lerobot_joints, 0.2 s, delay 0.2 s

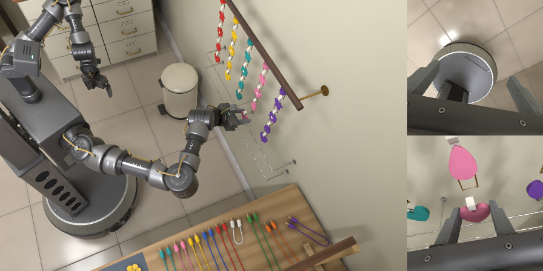R joints 118 70 -110 108 -56 -40 -43, 634 -544 939, 82 -33 -47, -38 -93 0, 45. L joints 114 10 -117 141 -57 -1 -122, 330 121 746, 0 0 -100, 39 -92 0, 110. Torso joints 529. Base. Camera -25 -883 2085, 36 30 -88, 70 -71 4
{"right_j1.pos": 117.8, "right_j2.pos": 69.9, "right_j3.pos": -109.9, "right_j4.pos": 107.7, "right_j5.pos": -55.5, "right_j6.pos": -40.4, "right_j7.pos": -43.4, "right_grip.pos": 41, "left_j1.pos": 114.4, "left_j2.pos": 9.7, "left_j3.pos": -117.1, "left_j4.pos": 140.8, "left_j5.pos": -57.3, "left_j6.pos": -0.9, "left_j7.pos": -122.1, "left_grip.pos": 100, "t1.pos": 528.7, "forward.pos": 0.0, "left.pos": 0.0, "turn_left.pos": 0.0}

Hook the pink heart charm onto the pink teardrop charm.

{"right_j1.pos": 117.6, "right_j2.pos": 68.0, "right_j3.pos": -111.8, "right_j4.pos": 102.6, "right_j5.pos": -51.2, "right_j6.pos": -38.4, "right_j7.pos": -46.8, "right_grip.pos": 40, "left_j1.pos": 114.4, "left_j2.pos": 9.7, "left_j3.pos": -117.2, "left_j4.pos": 140.8, "left_j5.pos": -57.3, "left_j6.pos": -0.9, "left_j7.pos": -122.1, "left_grip.pos": 100, "t1.pos": 528.7, "forward.pos": 0.1, "left.pos": 0.0, "turn_left.pos": 0.0}
